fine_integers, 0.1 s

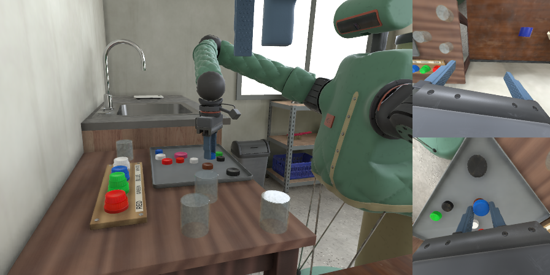R 557 1 58, 0 0 -100, 42 91 0, 35. L 558 522 334, 0 0 -100, 0 100 0, 110. Camera 622 775 301, -7 -97 -24, -100 6 1
55668,66,5804,-6667,-30668,46,3490,55849,52206,33366,-6,-31396,21,11000

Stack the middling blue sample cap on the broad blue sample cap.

60541,1892,6747,-6548,-30738,-38,2996,55918,52210,33356,-13,-31391,30,11000
